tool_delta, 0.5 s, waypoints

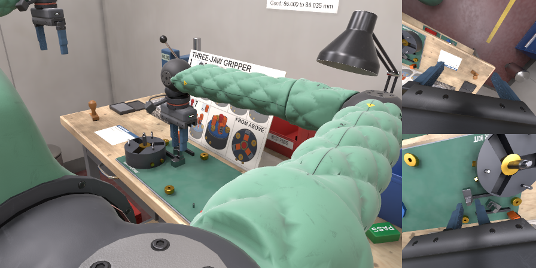R -65 436 882, 0 100 0, -67 0 74, 28. L -472 192 1085, 0 100 0, -79 0 61, 110. Camera 508, 0 41 91, 100 0 0

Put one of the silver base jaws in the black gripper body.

R499499522501501501500 L500500500500500500500
